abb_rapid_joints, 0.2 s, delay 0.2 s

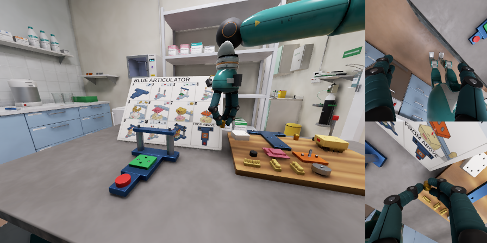R joints 89 77 -71 100 -83 87 -55, 481 -303 115, 0 1 -100, 14 -99 -1, 9, tips 0 -14 145, 12 12 147, -12 13 147. L joints 104 78 -66 115 -69 98 -27, 398 227 232, 0 0 -100, 0 -100 0, 126, tips 0 75 145, 12 -74 147, -12 -74 147. Torso joints 467. Base. Head -24 14. Camera 193 -38 206, 88 -39 -25, -41 -91 0
T_ROB_R: MoveAbsJ [88.8,76.7,-70.8,100.0,-82.5,87.3,-54.9], vmax, fine, tool0;
T_ROB_R: g_MoveTo 8.8;
T_ROB_R: Set_thumb [0.0,-13.7,145.2];
T_ROB_R: Set_index [11.5,11.7,147.1];
T_ROB_R: Set_middle [-11.5,12.7,146.8];
T_ROB_L: MoveAbsJ [104.1,78.2,-66.2,115.2,-69.0,97.9,-27.0], vmax, fine, tool0;
T_ROB_L: g_MoveTo 126.1;
T_ROB_L: Set_thumb [0.0,75.1,145.4];
T_ROB_L: Set_index [11.5,-74.1,146.5];
T_ROB_L: Set_middle [-11.5,-74.1,146.5];
Set_torso [467.0];
Set_base [0.0,0.0,0.0];
Set_head [-24.0,14.3];

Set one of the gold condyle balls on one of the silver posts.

T_ROB_R: MoveAbsJ [95.7,61.9,-72.7,90.8,-83.1,90.1,-35.9], vmax, fine, tool0;
T_ROB_R: g_MoveTo 0.0;
T_ROB_R: Set_thumb [0.0,-9.9,143.7];
T_ROB_R: Set_index [11.5,8.2,145.5];
T_ROB_R: Set_middle [-11.5,9.6,145.8];
T_ROB_L: MoveAbsJ [104.0,78.2,-66.2,115.2,-69.0,97.8,-27.1], vmax, fine, tool0;
Set_base [-0.1,0.2,0.0];
